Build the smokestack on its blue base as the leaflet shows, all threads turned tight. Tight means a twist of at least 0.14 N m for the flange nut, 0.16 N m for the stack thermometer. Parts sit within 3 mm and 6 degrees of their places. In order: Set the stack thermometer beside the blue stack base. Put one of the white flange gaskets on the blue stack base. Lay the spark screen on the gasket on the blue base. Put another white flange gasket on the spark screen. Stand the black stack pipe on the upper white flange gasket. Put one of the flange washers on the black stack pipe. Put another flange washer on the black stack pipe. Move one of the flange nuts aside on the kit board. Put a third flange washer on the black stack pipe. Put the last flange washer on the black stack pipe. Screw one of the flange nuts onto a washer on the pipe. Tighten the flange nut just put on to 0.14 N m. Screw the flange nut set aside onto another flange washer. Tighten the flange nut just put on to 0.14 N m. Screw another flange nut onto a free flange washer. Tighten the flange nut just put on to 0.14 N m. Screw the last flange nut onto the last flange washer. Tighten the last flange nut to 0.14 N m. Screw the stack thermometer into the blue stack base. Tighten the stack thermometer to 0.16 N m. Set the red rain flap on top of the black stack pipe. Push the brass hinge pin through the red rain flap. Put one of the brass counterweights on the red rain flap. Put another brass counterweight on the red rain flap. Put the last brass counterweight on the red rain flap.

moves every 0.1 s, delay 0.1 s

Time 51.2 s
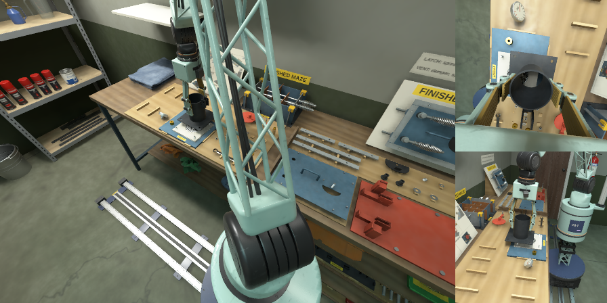C548 R459639447500600503555497584088e488467370

R490501481
R496501494
R498499498
hold
R500496500
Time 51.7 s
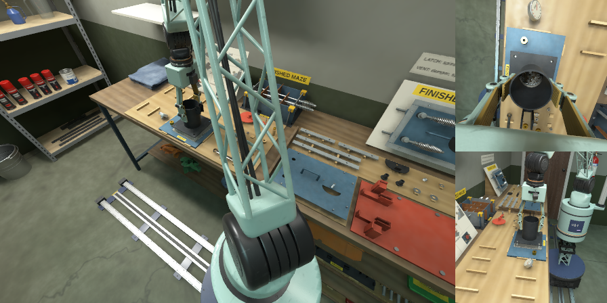C548 R456640441500600500554500584088e486467369

hold
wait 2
R500496500
R501497499
R501499499
R501500499
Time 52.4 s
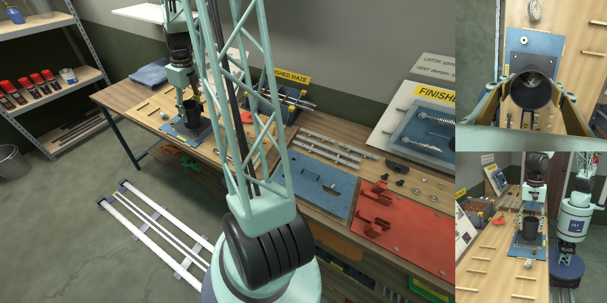C548 R456641441500600500554500584088e486467369

R500501500
R500501500
R500500500
R500500499
R500500499
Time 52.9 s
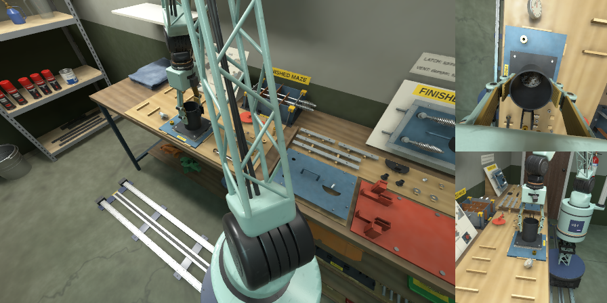C548 R456644441500600500554500584088e485469371

R500501500
R500499500
hold
hold
hold
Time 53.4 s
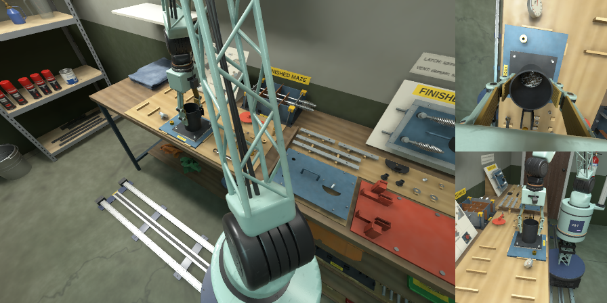C548 R456645441500600500554500584088e485470372

R500500499500500500521
hold
hold
hold
hold
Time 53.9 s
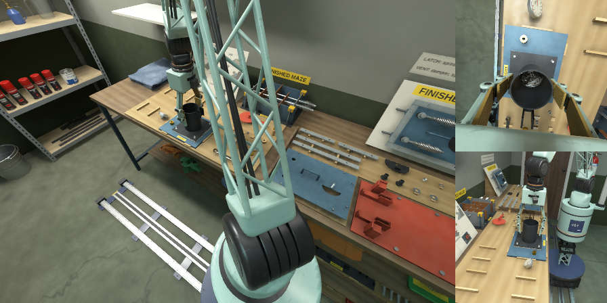C548 R456645441500600500554500584109e485469372

hold
hold
hold
R500487500
R501472500
R506454498
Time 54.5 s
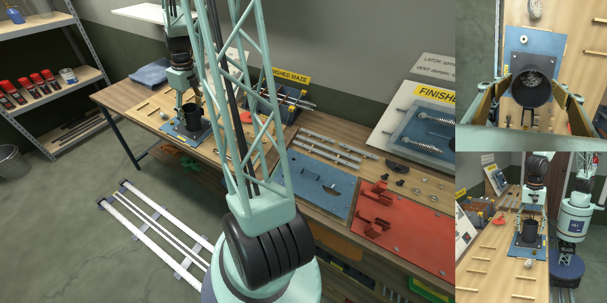C548 R456640441500600500554500584109e486467368

R513448495499501500500
R525454490499507500500
R535468486499515500500
R543486483499526500500
R547498481499534499500
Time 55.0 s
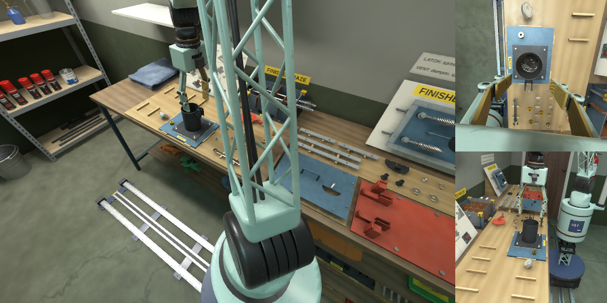C548 R470620435499600500571500571109e498456353

R552508479499535499500
R557513477499534499460
R560515475499533499460
R559515475499533498460
R559515476499533498460
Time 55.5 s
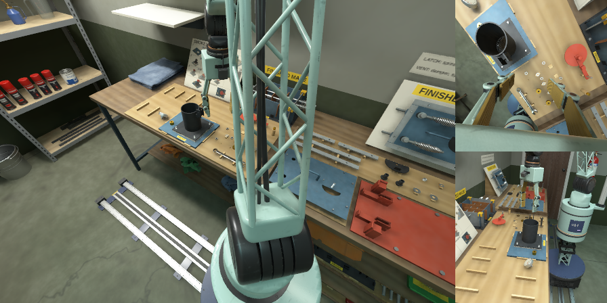C548 R499627424498600500599502516082e512452348

R560515476499532497460
R560515476499533497460
R557515476499533497500
R548518479499531498500
R538523484499527498500
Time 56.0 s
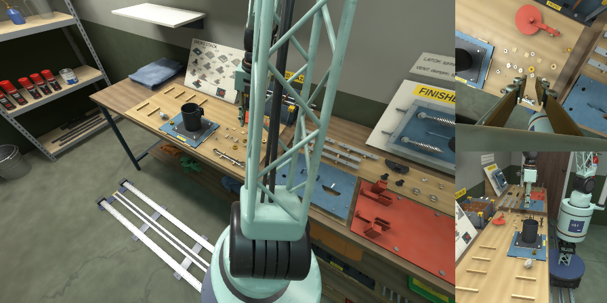C548 R528635412497600501591503459028e526451348

R529535489499517497500
R522544491
R512538495
R505524497
R501511499
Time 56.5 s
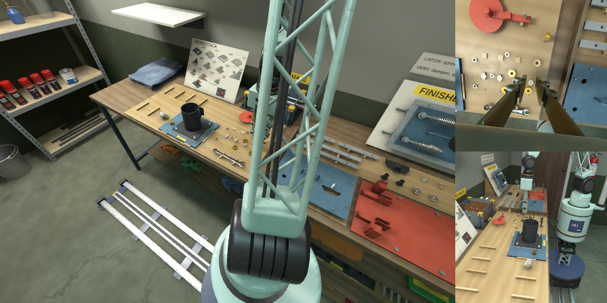C548 R538651408499600500584501446028e532459362

R500506501
R500503500
hold
hold
hold
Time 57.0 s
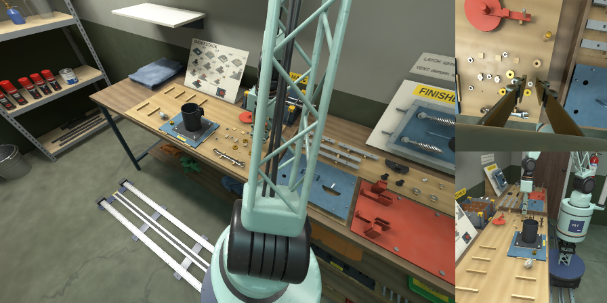C548 R538653409500600500584500446028e532460364

hold
R495508492
R491515485
R492519488
R497516496
R499510500
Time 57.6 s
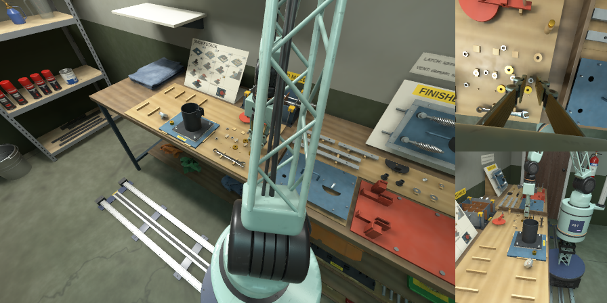C548 R535659404500600501584500446028e531463369

R500504500
hold
R500500501500500500472
hold
hold
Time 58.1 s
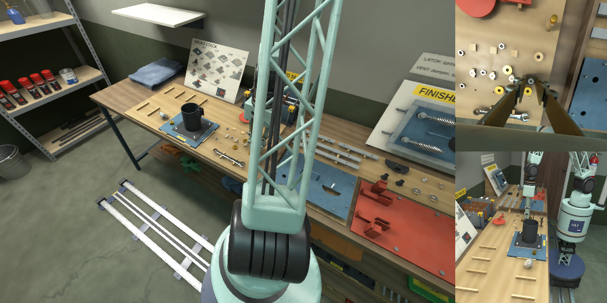C548 R535661404500600500584500446027e531464370

hold
hold
hold
hold
hold
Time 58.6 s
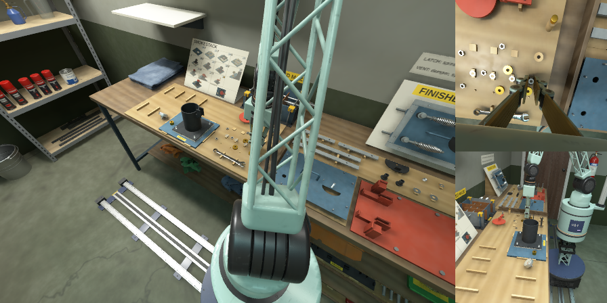C548 R535661404500600500584500446014e531464370

R496490501
R488482502
R471482505500494500500
R455491510500488500500
R444495512499486501500
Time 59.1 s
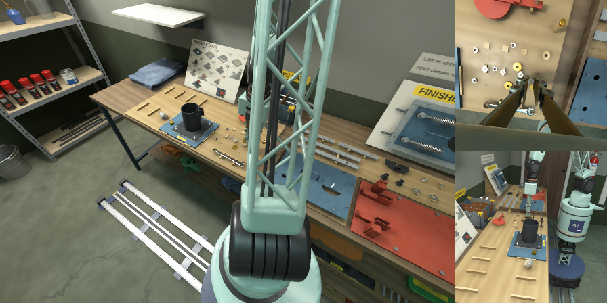C548 R527655406501600501587500451014e526460365

R441496512500486501500
R440496513500486502500
R439496512500486503500
R440496512500486503500
R440496512500486503500
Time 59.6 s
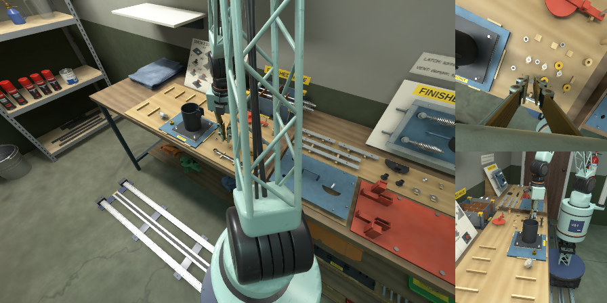C548 R497653412503600500597497474014e506461364

R440496512500487503500
R441496513500487503500
R445497512500487503500
R452499510500488503500
R468505506500492503500
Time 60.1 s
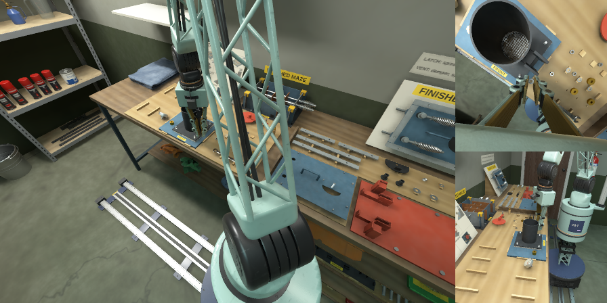C548 R467650418503600500600497498014e489463364

R485509502
R496509501
R499505501
R500502501
hold
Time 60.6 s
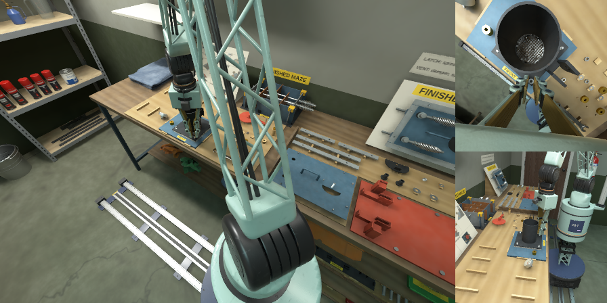C548 R460654419500600500600500503014e484466366

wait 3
R500501500
R500502500
R500504500
R500505500
R500505500
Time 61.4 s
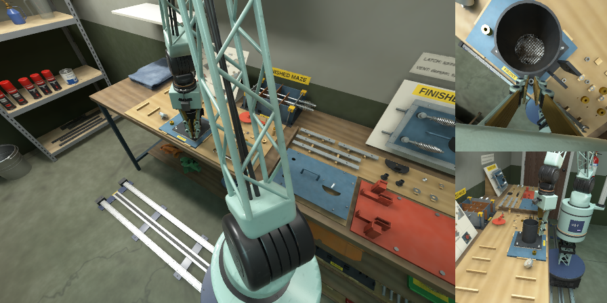C548 R460655420500600500600500503014e484467367

R500505499
R500505499
R500503500
hold
hold
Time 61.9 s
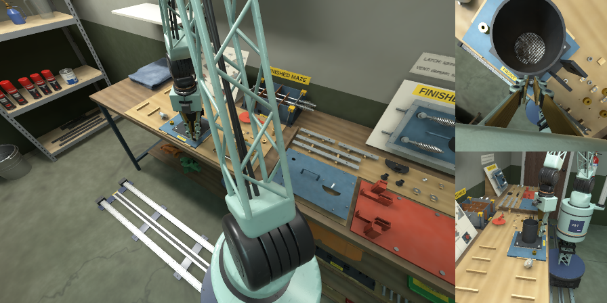C548 R460657419500600500600500503014e483468369

hold
R500500500500500500510
R500500500500500500507
hold
hold
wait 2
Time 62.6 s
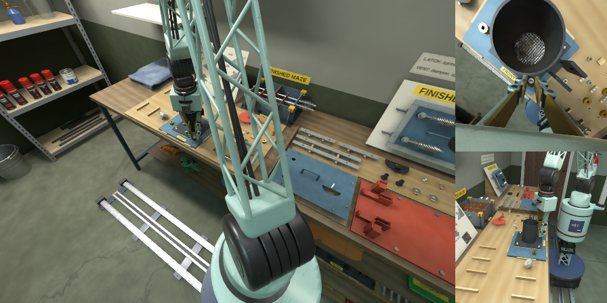C548 R460657419500600500600500503022e483468369

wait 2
R501487500
R505476498500501500507
R523477491500507500500
R542489486500513500500
R558497489499516500500
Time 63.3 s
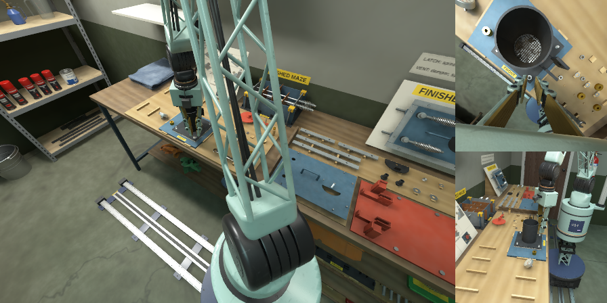C548 R467649417500600501600500496028e491462362

R563499495499516500500
R566501500499517499500
R566501499499517498500
R566501499499517498500
R566502500500517498500
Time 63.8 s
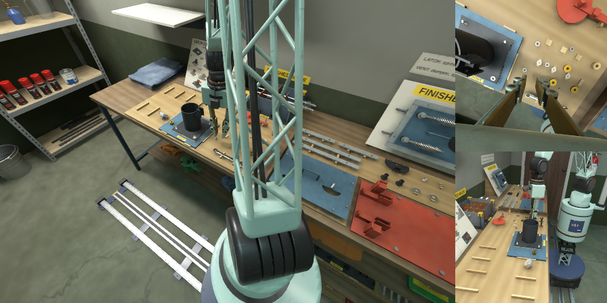C548 R499649415498600500594502467029e511459363

R563502500500517497500
R556503499499515497500
R537507499499509497500
R518511499
R504511500500501497500
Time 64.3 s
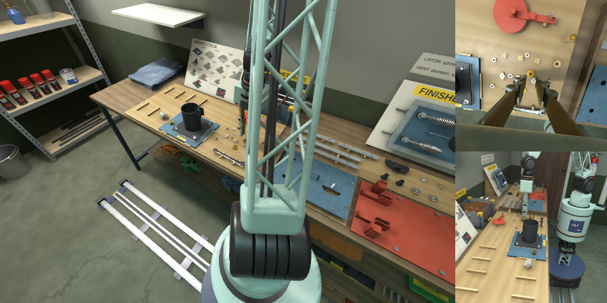C548 R525651416497600500584502446029e525460365

R502507501
R501502500
hold
hold
hold
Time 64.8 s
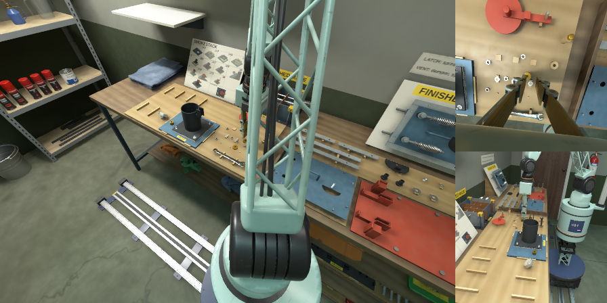C548 R526653416499600500584500445029e525461367

hold
R496504493
R492508487
R490512486
R492514489
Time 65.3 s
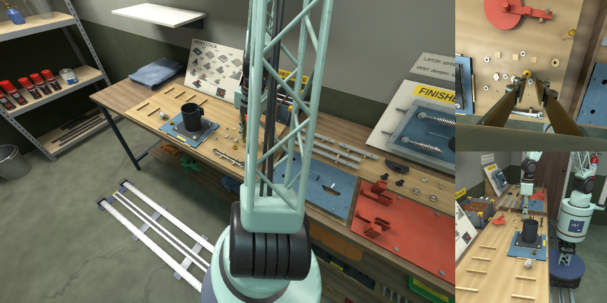C548 R524655412500600500584500445029e523462368

R496514494
R499511498
R500506499
hold
hold
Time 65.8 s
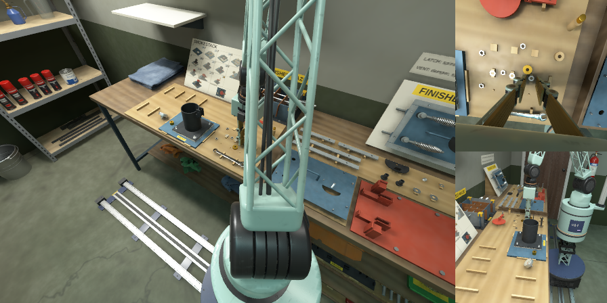C548 R522661410500600500584500445029e522465372

R500500500500500500472
hold
hold
hold
hold
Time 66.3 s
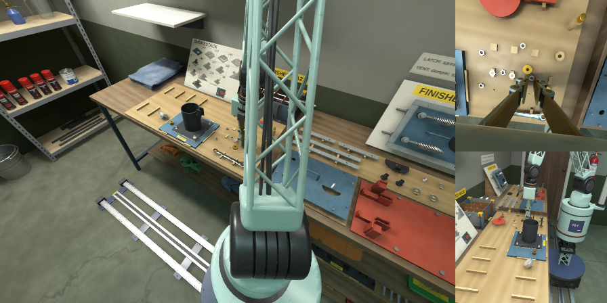C548 R522661410500600500584500445015e522465372

hold
hold
hold
R495490504
R488481509500502500500
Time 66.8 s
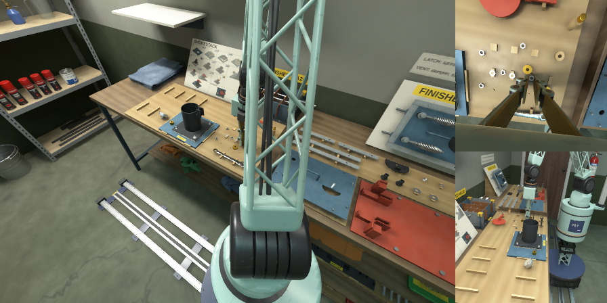C548 R522660410500600500584500445014e522464371

R472481520500507500500
R458489533500511500500
R448494539499513500500
R446494540500513501500
R446494540502513502500
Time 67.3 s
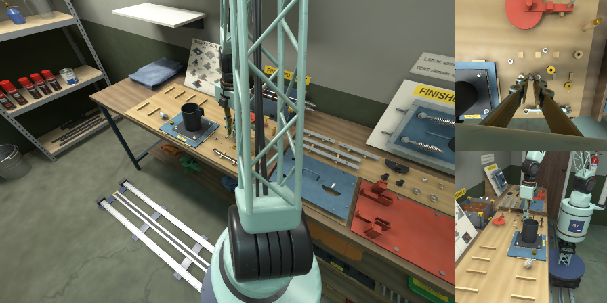C548 R501653426502600499572497431014e508465371

R446494539502513503500
R448494538502513503500
R454496534501512502500
R469503523501508502500
R484509512
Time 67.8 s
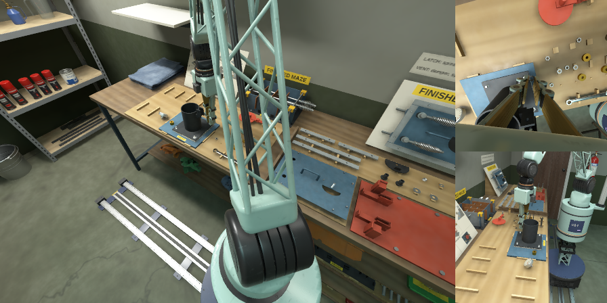C548 R477651443502600498556497417014e495471377

R495509504
R499505501
R500502500
hold
hold
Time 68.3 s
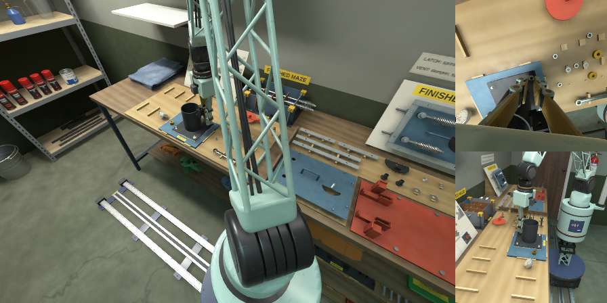C548 R475654444500600500556500417014e494472379

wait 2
R500501501
R501502501
R501503500
R500504500
R500505500
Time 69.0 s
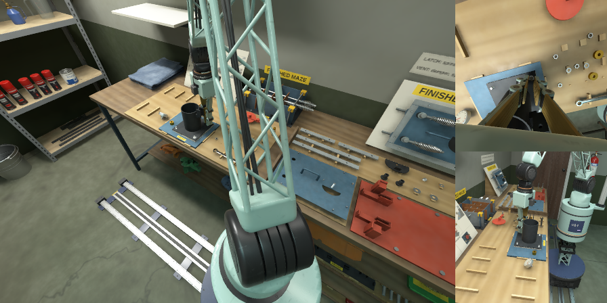C548 R476654444500600500556500417014e494473380

R500506500
R500505500
hold
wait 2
R500500500500500500510
R500500500500500500507
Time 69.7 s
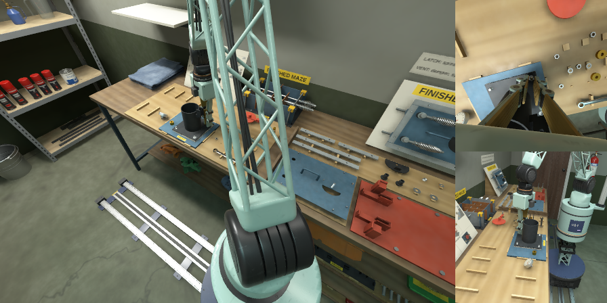C548 R476657444500600500556500417014e494474381

hold
hold
hold
hold
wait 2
R502487499
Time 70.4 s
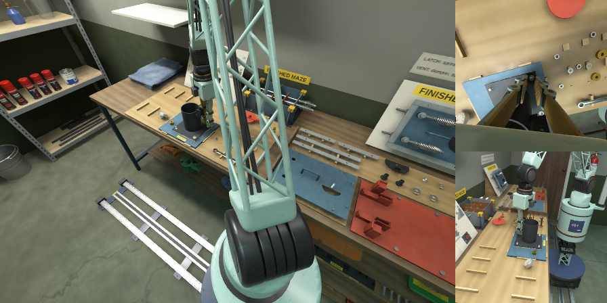C548 R476657444500600500556500417022e494474381

R504475497500501500503
R511471492500509500500
R519480487500519500500
R528491482500530500500
R534498477500536500500
